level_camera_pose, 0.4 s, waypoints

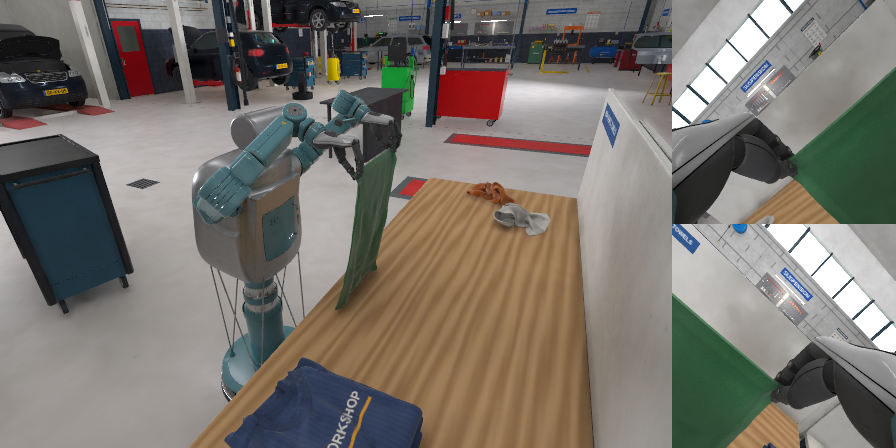R 48 332 949, 39 90 -20, 79 -44 -42, 0, tips 13 37 125, 22 48 125, 4 49 126. L 173 333 1185, 39 90 -21, -80 44 42, 0, tips 15 -40 125, 22 -52 126, 5 -48 124. Base. Camera 1623, -1 45 89, 100 3 0
R512583487539590480579456458000t500500500i500500500m500500500 L543583546539590479420544542000t500500500i500500500m500500500 B500500500

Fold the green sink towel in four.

R522592482536591481581459457000t507542477i496475486m502486492 L553592541536591481419541542000t506460478i496529485m500509494
